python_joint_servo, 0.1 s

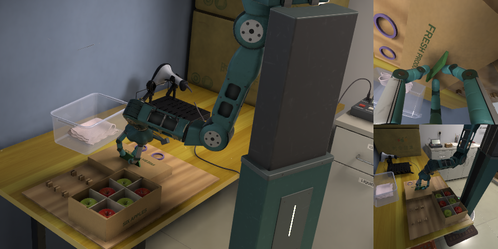R joints -38 6 94 -44 -95 -68, 444 165 809, 34 11 -93, -31 95 0, 30, tips 0 -23 153, 20 12 153, -20 12 153. Torso joints 712. Base. Camera -961 928 1714, 74 -52 -44, -54 -84 9
arm.servo_j([-0.667, 0.104, 1.633, -0.776, -1.654, -1.185])
arm.gripper.move(0.030)
arm.move_thumb(0.000, -0.023, 0.153)
arm.move_index(0.020, 0.012, 0.153)
arm.move_middle(-0.020, 0.012, 0.153)
torso.move(0.712)
base.move(0.000, 0.000, 0.000)

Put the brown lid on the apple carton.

arm.servo_j([-0.667, 0.103, 1.603, -0.775, -1.631, -1.162])
arm.gripper.move(0.022)
arm.move_thumb(0.000, -0.018, 0.153)
arm.move_index(0.016, 0.009, 0.153)
arm.move_middle(-0.016, 0.009, 0.153)
